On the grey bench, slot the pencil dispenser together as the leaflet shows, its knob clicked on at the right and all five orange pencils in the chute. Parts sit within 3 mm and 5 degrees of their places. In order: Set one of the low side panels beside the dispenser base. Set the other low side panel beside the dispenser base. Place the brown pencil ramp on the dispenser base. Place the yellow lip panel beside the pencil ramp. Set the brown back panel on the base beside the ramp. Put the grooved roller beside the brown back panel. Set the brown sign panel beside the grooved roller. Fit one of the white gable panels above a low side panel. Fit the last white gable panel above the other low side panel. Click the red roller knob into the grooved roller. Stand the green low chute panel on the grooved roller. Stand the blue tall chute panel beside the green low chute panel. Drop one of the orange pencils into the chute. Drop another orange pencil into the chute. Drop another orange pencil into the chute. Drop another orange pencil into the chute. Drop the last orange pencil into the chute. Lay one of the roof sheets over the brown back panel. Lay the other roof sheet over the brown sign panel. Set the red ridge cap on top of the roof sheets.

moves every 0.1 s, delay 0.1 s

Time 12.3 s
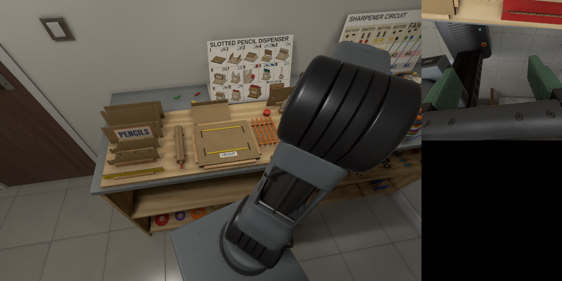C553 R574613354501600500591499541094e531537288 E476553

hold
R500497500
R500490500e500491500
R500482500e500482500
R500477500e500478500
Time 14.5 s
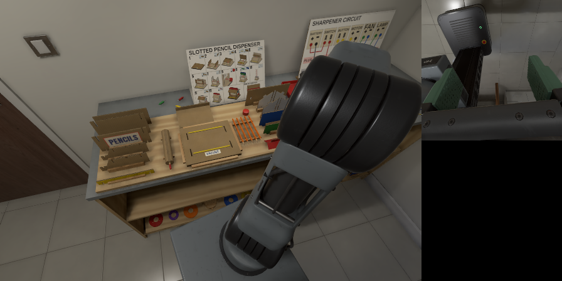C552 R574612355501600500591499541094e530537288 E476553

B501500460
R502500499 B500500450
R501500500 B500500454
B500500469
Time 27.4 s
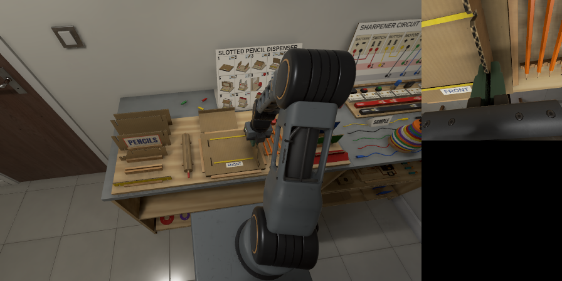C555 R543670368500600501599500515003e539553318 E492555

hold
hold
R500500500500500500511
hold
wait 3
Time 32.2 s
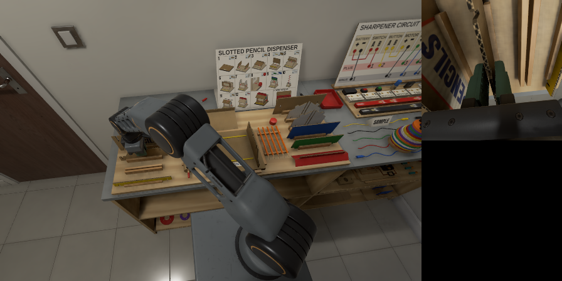C555 R426670355500600501515501401009e482575311 E492555

hold
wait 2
R500496501
R500490501
R500479501
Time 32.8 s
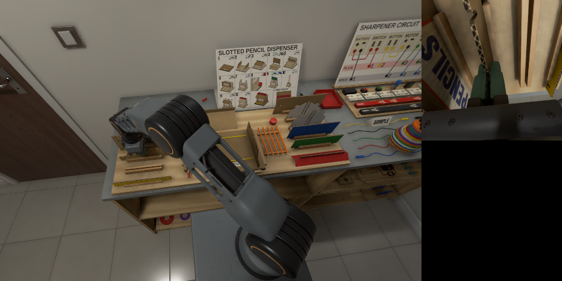C555 R426670355500600500515500401003e482575311 E492555

R502471500501499500500
R508467501501495500500
R517469501500490501500
R529478503501483501500
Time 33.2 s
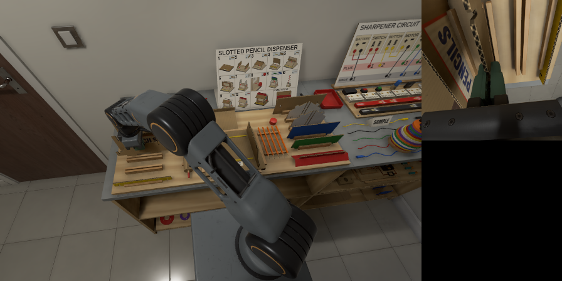C555 R428659355500600501518501402003e485568309 E492555

R539488503502477502500
R545495504502472502500
R548498504502471502500
R549500504502470502500
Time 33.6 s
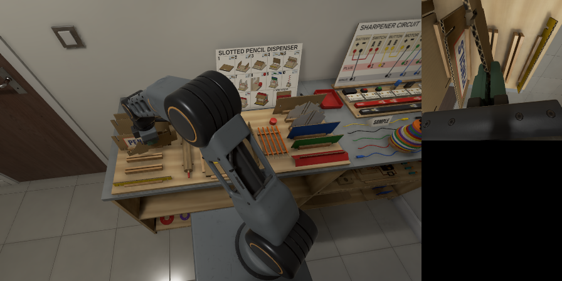C555 R443652357496600503549504413003e496557307 E492555

R549500504502470502500
R549501504502470502500
R548502504502470502500
R548506504502469502500
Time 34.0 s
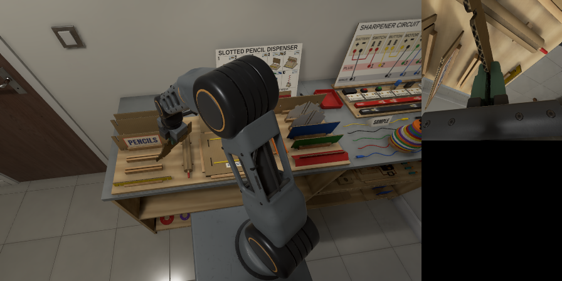C555 R465653359491600503581509442003e508550305 E492555

R547510503502470502500
R545516503502470502500
R542519503502471502500
R535520503502476501500
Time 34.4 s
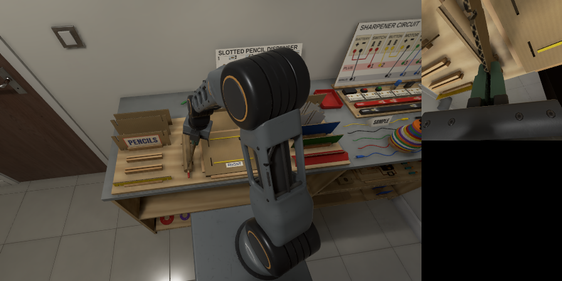C555 R485657360486599501598514484003e517547307 E492555

R526518502502482501500
R516513501501488500500
R508509500500494500500
R503504500
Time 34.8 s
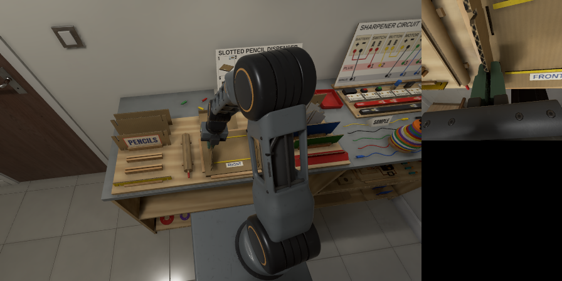C555 R497665361485599499598515513003e521550312 E492555

hold
hold
hold
R500501500
R500502500
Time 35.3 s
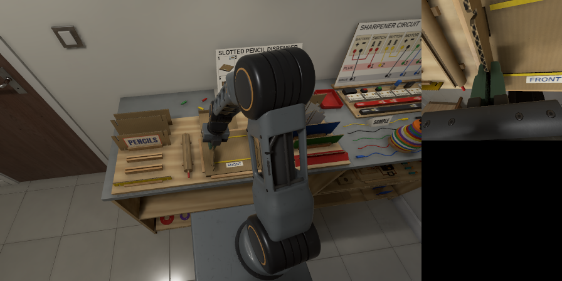C555 R498666361485599499598515514003e521550313 E492555

R500503500
R500503500500499500500
R501502500
R502501500
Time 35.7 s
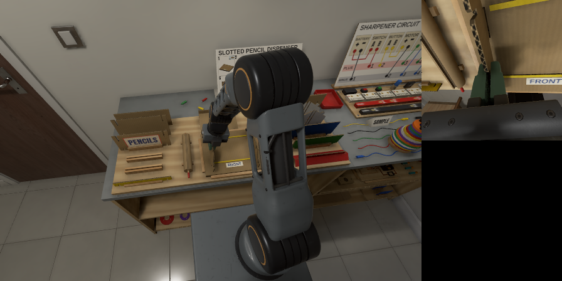C555 R498667361485599499598515515003e521551314 E492555

R502501500500500499500
R500501500500500497500
R498502500501500495500
R497501500501500493500
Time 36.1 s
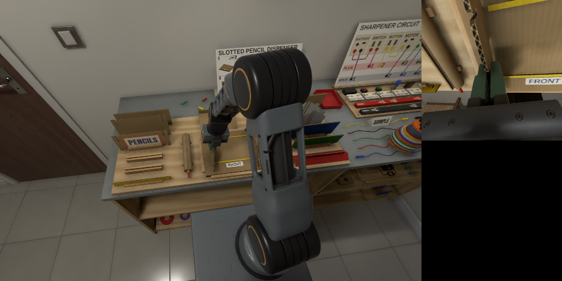C555 R498668361487599499598513515003e520551314 E492555

R497501500501500493500
R497501499501500493500
R497501499501500495500
R498503500501500497500
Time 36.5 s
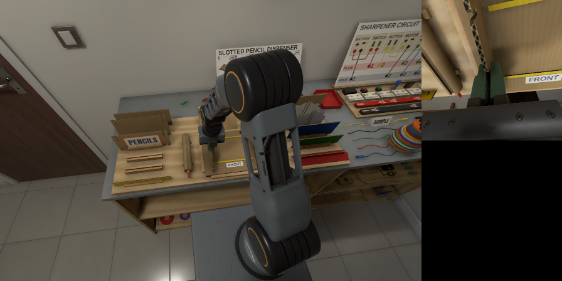C555 R497668361498600501599502515003e517552313 E492555

R499504500
R499505500500500499500
R499503500
hold
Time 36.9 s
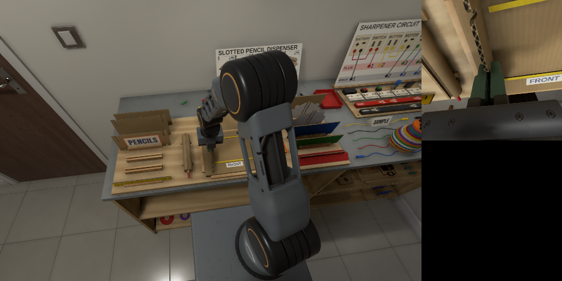C555 R496670361500600501599500515003e516552314 E492555

R500500500500500501500
hold
hold
R500500500500500500511
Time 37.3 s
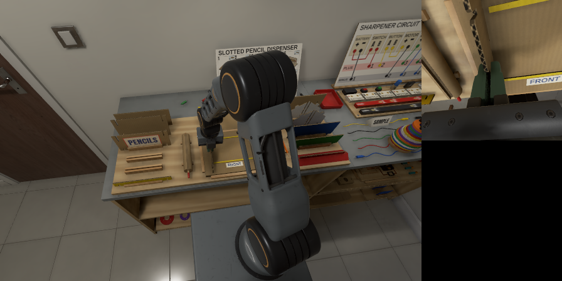C555 R496670361500600501599500515003e516553314 E492555

hold
hold
hold
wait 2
R500498500
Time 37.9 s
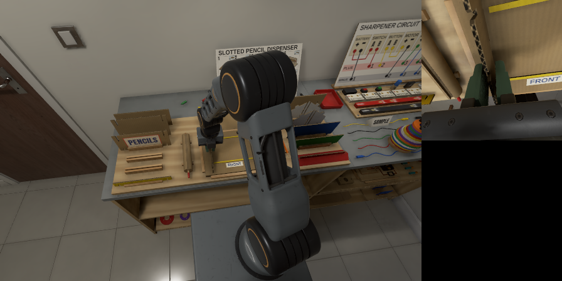C555 R496670361500600501599500515014e516553314 E492555

R500494500
R500487500500499500500
R500479500500497500500
R501475505500492500506
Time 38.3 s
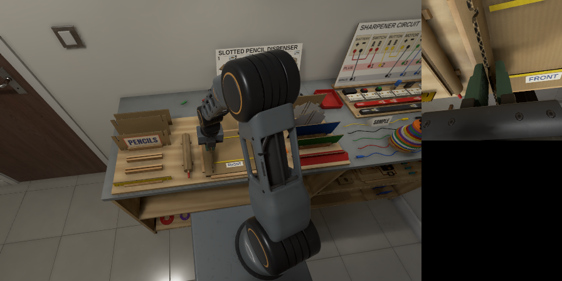C555 R496667361500600501599500516014e517551313 E492555

R502476512500485500500
R503482521500478500500
R504490531500474499500
R505496538500472499500
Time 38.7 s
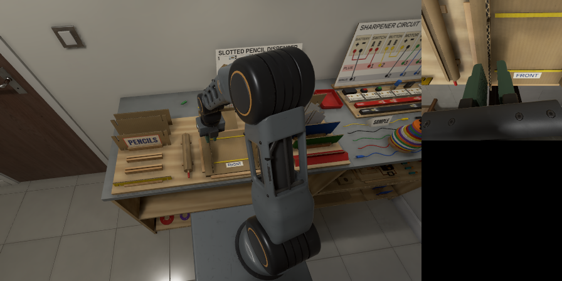C555 R497657366499600501593500536020e519549310 E492555

R506499541500471500500
R507500543500470500500
R506500543500471500500
R506502542500471500500
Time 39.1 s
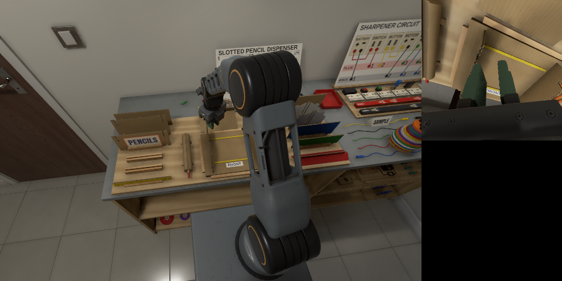C555 R499656384500600501569500573020e519556319 E492555

R506504541501470500500
R506508541501470500500
R506514540501470500500
R505518536501472500500
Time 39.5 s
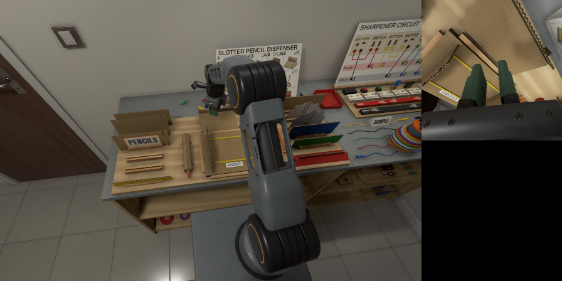C555 R502657402500600500530500595020e520567330 E492555

R504519532501474500500
R504516526500479500500
R503511518500486500500
R501506510501492500500
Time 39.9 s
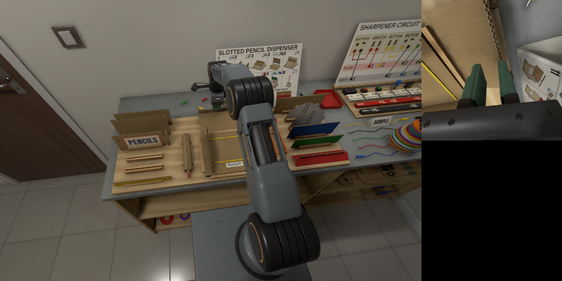C555 R504664416500600500493500600020e520583339 E492555

hold
hold
R500500500
hold
